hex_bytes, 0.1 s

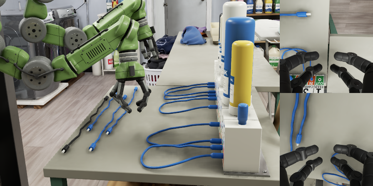R -36 386 1090, 6 97 -25, 98 -1 20, 26, tips 18 -21 130, 18 21 130, -18 16 147, -18 -17 147. L 46 329 1602, 29 96 -5, 17 0 99, 26, tips 18 21 131, 18 -21 130, -18 -16 146, -18 16 146. Base. Camera 463, -1 29 96, 100 4 0

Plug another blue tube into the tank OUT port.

83B7257FB8547E0926CA9800800800800800800800800800800800800800800800800800800CAE800800800800800800800800800800800800800800800
